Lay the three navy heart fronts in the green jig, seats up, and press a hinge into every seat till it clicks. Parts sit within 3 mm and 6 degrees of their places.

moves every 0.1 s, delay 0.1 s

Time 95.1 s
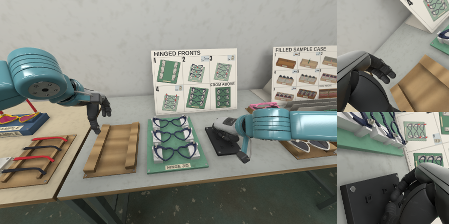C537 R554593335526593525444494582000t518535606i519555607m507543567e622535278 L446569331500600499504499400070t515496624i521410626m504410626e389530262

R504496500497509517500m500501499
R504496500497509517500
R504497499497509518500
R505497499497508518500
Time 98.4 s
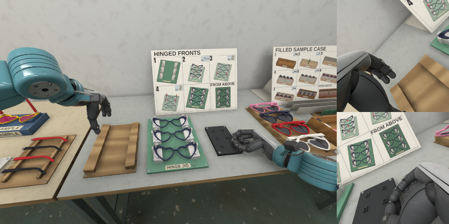C537 R561594332415542531536504593000t518535606i519555607m507544566e635554239 L446569331500600499504499400070t515496624i521410626m504410626e389530262

R502501499t500501499m500500501
Rt500501500i500499500
Rt500499500i500501500m500500499
Rt500498500i500502500m500500499
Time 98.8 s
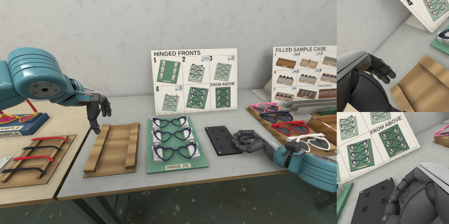C537 R561594331415542531536504593000t518535606i519555607m507544567e635554238 L446569331500600499504499400070t515496624i521410626m504410626e389530262

Rt500497500i500503500
R501500500i499504500
Rt500498500
hold
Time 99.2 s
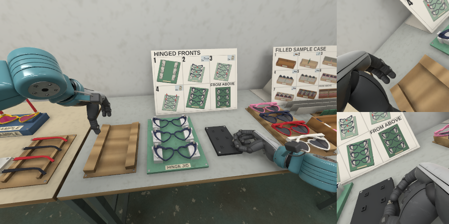C537 R561594331415542531536504593003t518533606i519557607m507544566e635554238 L446569331500600499504499400070t515496624i521410626m504410626e389530262

Ri500502501
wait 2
R501498500i499502501
R502495500t500502501m499499509
R502493500501497498500t500501500i500499500m500499508
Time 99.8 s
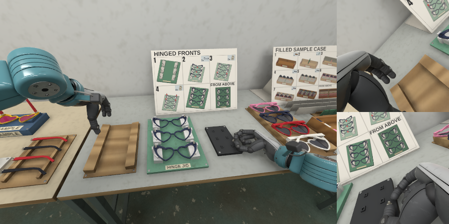C537 R562593331415542531536505593005t518532606i518560608m506544568e635553238 L446569330500600499504499400070t515496624i521410626m504410626e389530262

R500492500502494495500t500503499i501496499m500500504
R500494501503490492500t500501500i500499500m500501502
R500497501504488490500
R499498501504489491500
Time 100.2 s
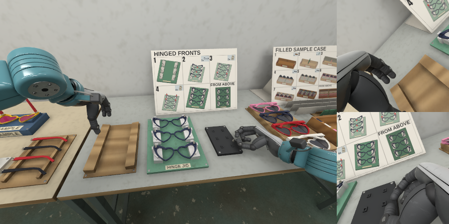C537 R562591331416549524527499596002t518534606i518559607m506544573e636548240 L446569331500600499504499400070t515496624i521410626m504410626e389530262

R499498501504491492500i500501500m500500501
R499499501504492493500
R500499501503492494500
R500499501503492494500
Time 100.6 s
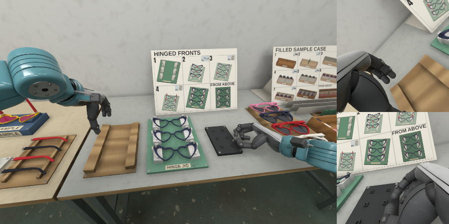C537 R562591331420558515511490599003t518534606i518560608m506544574e635539245 L446569331500600499504499400070t515496624i521410626m504410626e389530262

R500499501503492494500
R500498501503493494500
R499498501503491492500
R499498501504489490500
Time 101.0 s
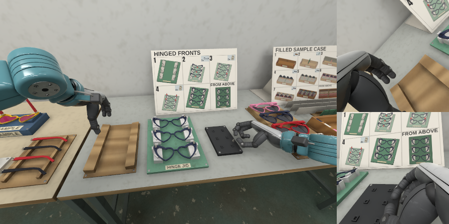C537 R562590331423564510501486599003t518534606i518560608m506544574e635535248 L446569331500600499504499400070t515496624i521410626m504410626e389530262

R499499501504487489500
R498498501505486489500
R498498501505486489500
R499498501505486489500e494487511
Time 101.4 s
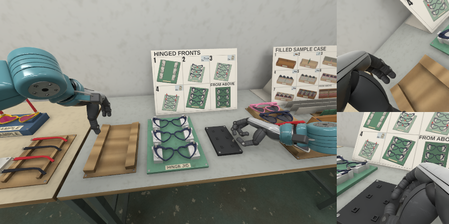C537 R562590331435576500476480595003t518534606i518560608m506544574e631525255 L446569331500600499504499400070t515496624i521410626m504410626e389530262

R499498501505487488500
R499498501505487488500
R499498501505486489500
R499499500505486489500
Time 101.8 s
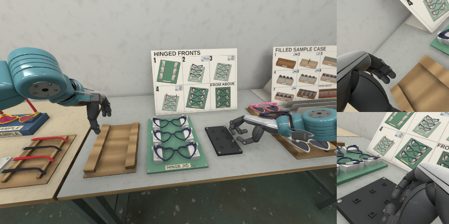C537 R562590332450586494454480587003t518534606i518560608m506544574e628519260 L446569331500600499504499400070t515496624i521410626m504410626e389530262

R499499500505487489500
R498499500505486489500
R499499501505486489500
R499499501505487489500
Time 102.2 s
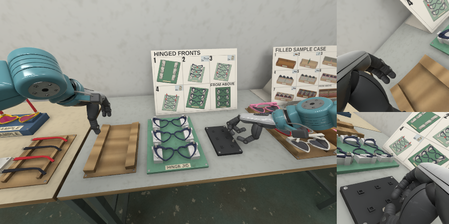C537 R562590332466594492435483574003t518534606i518560608m506544574e624514265 L446569331500600499504499400070t515496624i521410626m504410626e389530262

R499499500505487489500
R499499500505486488500
R499500500505486488500e490490508
R499499501506487489500
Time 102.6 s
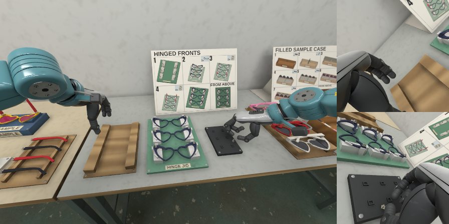C537 R562590332484599494419490558003t518534606i518560608m506544574e619508269 L446569331500600499504499400070t515496624i521410626m504410626e389530262

R499499500505487489500
R499499500505486489500
R499500500504490492500
hold
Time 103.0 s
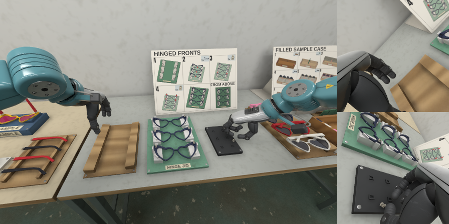C537 R563589332498600500410499543003t518534606i518560608m506544574e616505271 L446568330500600499504499400070t515496624i521410626m504410626e389530262

hold
R500490500
R500478500
R500465500
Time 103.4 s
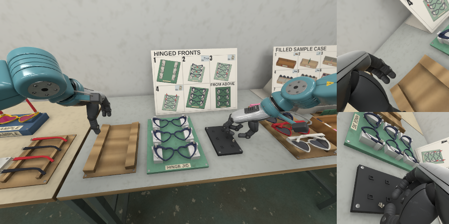C537 R562587332500600500409499542003t518534606i518560608m506544574e615503271 L446568330500600499504499400070t515496624i521410626m504410626e389530262

R500458500
R500461500
R500472500
R500486500
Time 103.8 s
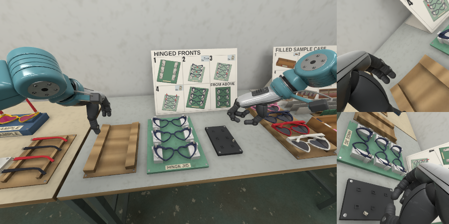C537 R563570332500600501409499542003t518534606i518560608m506544574e613495264 L446568330500600499504499400070t515496624i521410626m504410626e389530262

R500495500
hold
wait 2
R499500501
R495497503502499502500
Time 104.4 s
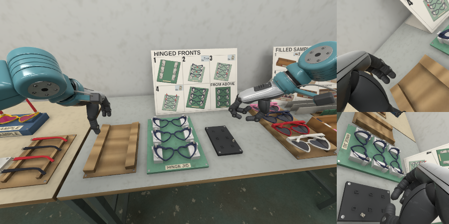C537 R563568332500600500409500542003t518534606i518560608m506544574e612495264 L446568330500600499504499400070t515496624i521410626m504410626e389530262

R491493506505499506500e501500500
R488490510508499509500e500499500
R485487514510499510500e499499500
R485484519513500511500e500501500
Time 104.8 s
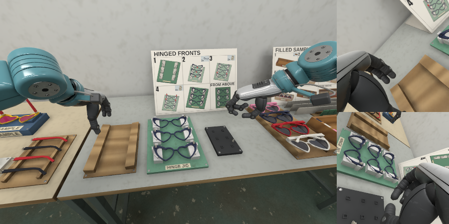C537 R558565336490599509409488540003t518534606i518560608m506544574e612495264 L446569331500600499504499400070t515496624i521410626m504410626e389531262

R486480523515503512500e501501499
R490478526516505511500e501500499
R495478528517508509500e501501500
R501480530517510506500e502501499
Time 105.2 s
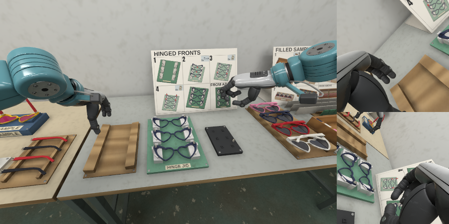C537 R553557345478594527414468539003t518534606i518560608m506544574e612495264 L446568330500600499504499400070t515496624i521410626m504410626e389530262

R508483529515512504500e502502499
R513487526512514502500e502502499
R517492523509514499500e502501499
R518496518506513497500e501501500
